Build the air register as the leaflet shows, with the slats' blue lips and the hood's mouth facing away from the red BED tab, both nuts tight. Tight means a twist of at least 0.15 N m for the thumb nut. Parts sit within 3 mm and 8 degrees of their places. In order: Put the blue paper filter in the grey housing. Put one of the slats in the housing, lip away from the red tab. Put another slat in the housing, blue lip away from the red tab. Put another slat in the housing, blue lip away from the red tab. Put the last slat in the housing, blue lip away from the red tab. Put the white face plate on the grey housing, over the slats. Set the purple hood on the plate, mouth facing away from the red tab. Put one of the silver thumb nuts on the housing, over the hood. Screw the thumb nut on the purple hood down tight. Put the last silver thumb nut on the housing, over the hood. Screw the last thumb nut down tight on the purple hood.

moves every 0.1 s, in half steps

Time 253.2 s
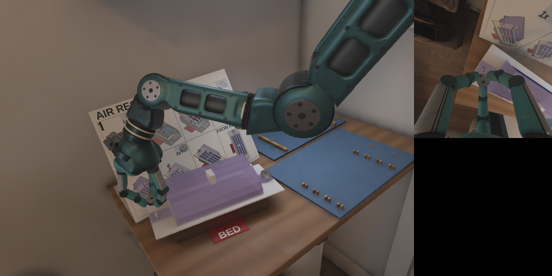C529 R457600376501600500591500541019t500484652i515509652m483510652e535545361

hold
Rt500512494i483492491m517490490
hold
hold
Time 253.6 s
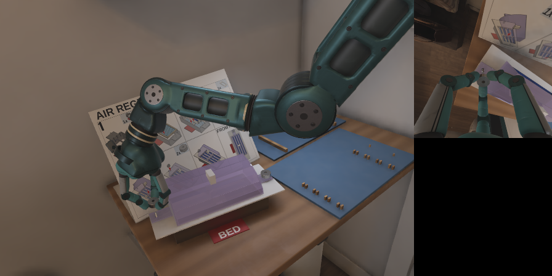C529 R457601376500600500591500541019t500484652i515509652m483510652e535545361

R498506502502498500500
R494514504i483492491
R494518502500498500500i483492491
R498518500i483492491
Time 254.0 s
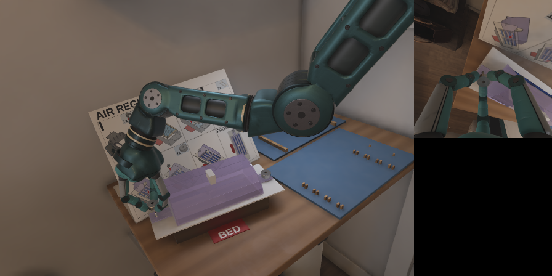C529 R456603376500600500591500542019t500484652i515509652m483510652e534545361

R500512500500498502500i483492491
R502506500i483492491
R504506498i483492491
R506508496i483492491
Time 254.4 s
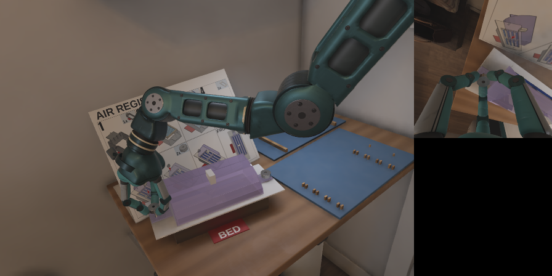C529 R457606376499600500591501542019t500484652i515509652m483510652e535545361

R504510498i483492491
R500508500i483492491
R498508502i483492491
R498506500i483492491
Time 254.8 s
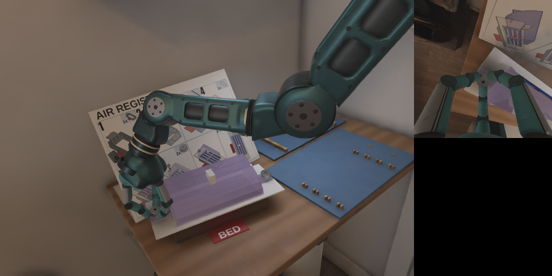C529 R457608376499600500590500543019t500484652i515509652m483510652e535545361

Ri483492491
R500500500i483492491
Ri483492491
Ri483492491
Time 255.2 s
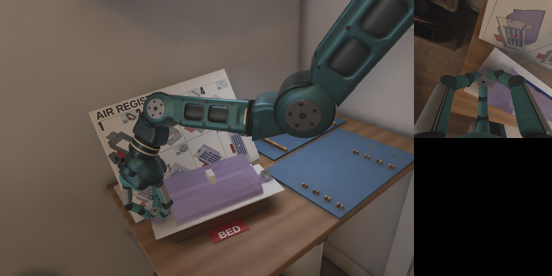C529 R457608376499600500590500543019t500484652i515509652m483510652e535545361

Ri483492491
Ri483492491
Ri483492491
Ri483492491
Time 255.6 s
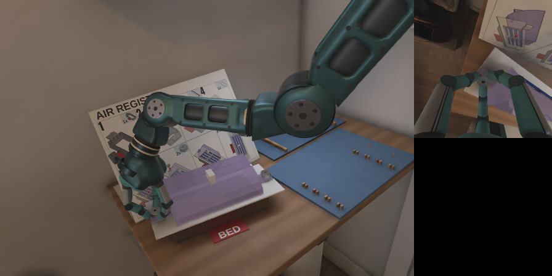C529 R457608376499600500591500543019t500484652i515509652m483510652e535545361

Ri483492491
Ri483492491
Ri483493491
Rt500508496i488495494m512493493
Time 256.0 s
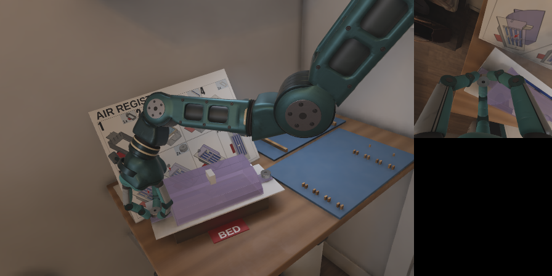C529 R457608376499600500591500543019t500484652i515509652m483510652e535545361

Rt500502499i496498498m504498498
Rt500499500i501500500m499500500
Rt500499500i501501500
Rt500498500i501501500m499501500
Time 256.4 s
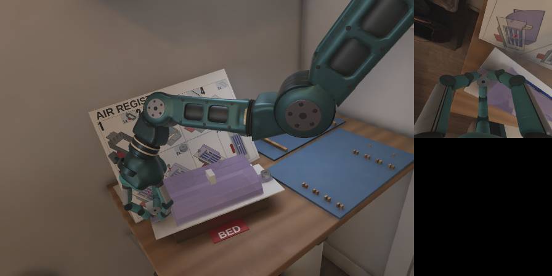C529 R457608376499600500591500543022t500482652i516509653m482510652e535545361

Rt500498500i502501500m498501500
Rt500496500i503502500m497502500
Rt500497500
Rm499500500
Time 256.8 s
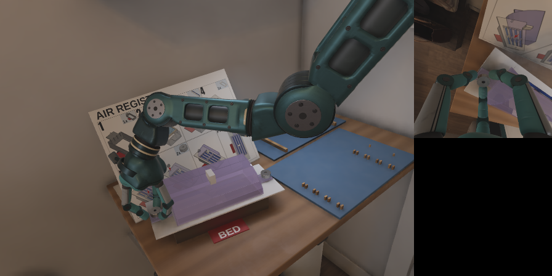C529 R457608376499600500590500543029t500478652i519511653m479512652e535545361

Rt500499500
R500498500500500498500t500499500
R502488500500500496500
R502480498502500492500
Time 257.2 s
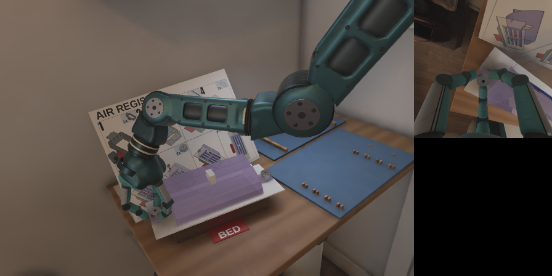C529 R457608376500600500591500542030t500477652i520512653m479512652e535545361

R502480498502500492500
R502484498502500494500t500503500i496498500m503498500
R502490500t500505500i495497500m504498500
Rt500505500i495497500m504498500
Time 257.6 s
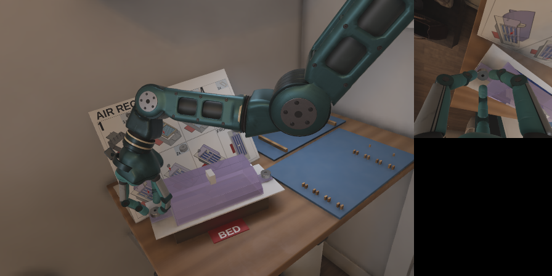C529 R458604376505600502590495542027t500479652i519511653m480511652e533544361

Rt500505500i495497499m504498500
Rt500505500i495497499m504498500
Rt500505500i495497500m504498500
Rt500505500i496498500m504498500
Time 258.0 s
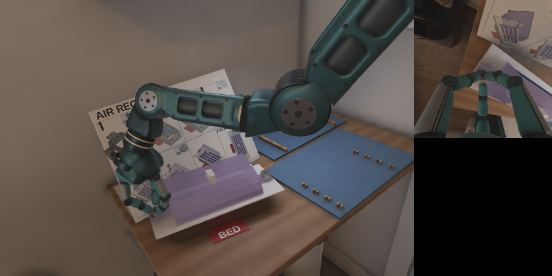C529 R458604376505600502590495542013t500486653i512507652m485508652e533544361

Rt500505500i496498500m504497500
Rt500505500i495497500m504497500
Rt500505500m505497500
Rt500505500i495497500m505497500
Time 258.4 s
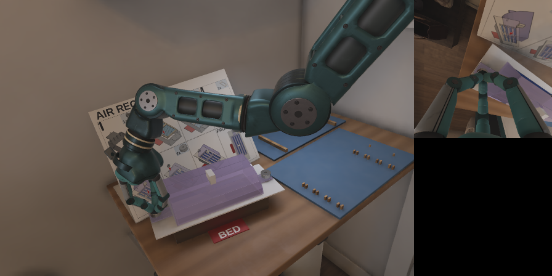C529 R458604376505600502590495542003t500492653i508504653m490506653e533544361

Rm505497500
R500500500500494500500t500502499i498499499m503498499
R500500500498468500500t500506497i493496496m506497497
R500500500496442498500i492496496
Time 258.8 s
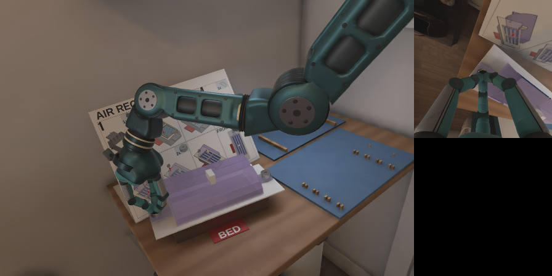C529 R458604376505600502586495551000t500492653i507504654m493504653e532543362

R500500500496430498500m506497497
R498502500496436500500
R498512500498462500500
R500518500500498500500
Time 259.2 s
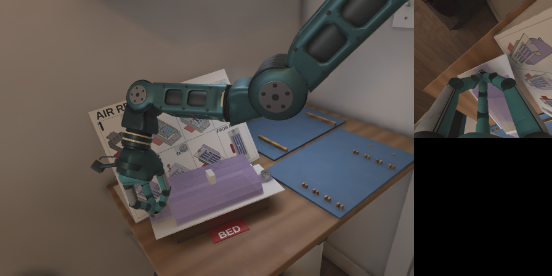C529 R457604376505600502558496582000t500493653i506504654m493504653e526538366

R502518500502552500500t500512494i486492491m513493492
R502518500504598498500t500522487i474485480m525486481
R504518500506612498500t500531478i464479465m535480467
R504518500506606500500
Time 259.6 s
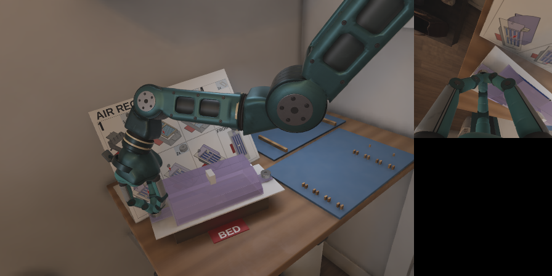C529 R457604376505600502592494539000t500494653i506503653m494503652e532544361

R504518500504570502500
R504516500t500529479
R504516500500508498500i465480466
hold
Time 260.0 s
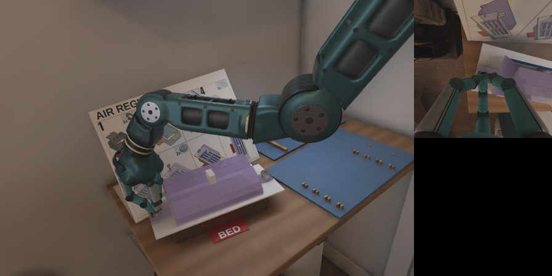C529 R457605376504600502600496509000t500495652i505503653m494503652e535546358

hold
R504504500500502498500i465480467m533481469
R502496500500496498500t500503499i485491491m511494494
R500494500498458498500t500505497i492495495m507496496
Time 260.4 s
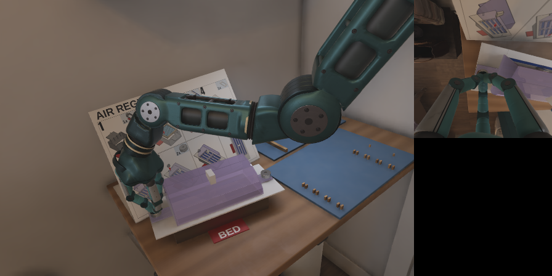C529 R457604376505600502599495509000t500494652i505503653m494503652e535546358

R500494502494416498500t500516490i479488484m520488485
R500496502494394498500t500528481i467481470m532482471
R498498502494388500500t500530479i464479466m535480467
R498508500494422500500t500529479i465480466
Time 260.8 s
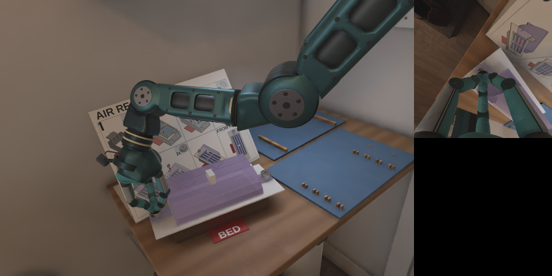C529 R458604376505600502568494573000t500494652i505503653m494503652e528540364

R498518500m534481468
R500516500502534500500t500527480i467481468m532482470
R500516502506588500500t500528479i465480467m534481468
R500516502506610500500
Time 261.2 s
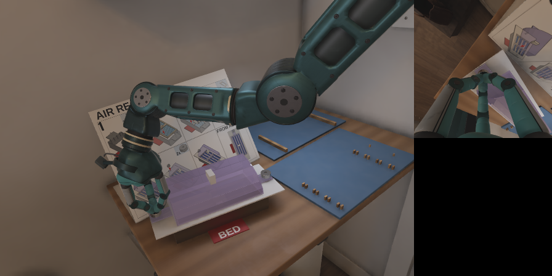C529 R457605376505600502579495561000t500494652i505503652m494503652e529541363

R502514502506612500500
R502508502506582502500t500524483i469482472m530483473
R502498500504538502500t500509494i487493490m512493491
R502494502500484500500t500504498i492496496m507496497
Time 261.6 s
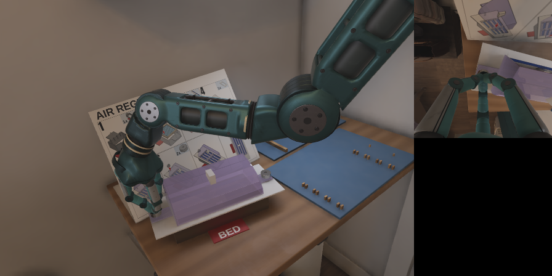C529 R457604375505600502600495508000t500494652i505503653m494503652e535546358

R500494502496432498500t500516491i479488485m520488486
R500496502496400498500t500526482i468481471m531482472
R500498502494388500500t500529479i465480466m534480467
R498502500494406500500t500528480
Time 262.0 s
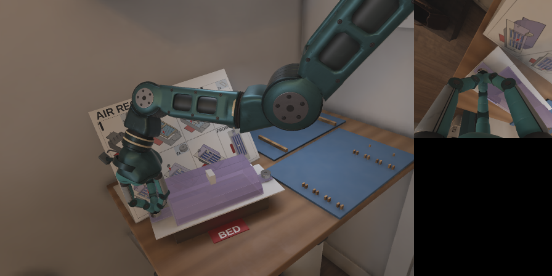C529 R458604376506600502574494567000t500494652i505503652m495503652e529541364

R496512500496450500500i466480467m533481468
R498518502500508500500
R502514502504568500500
R502514502508604500500
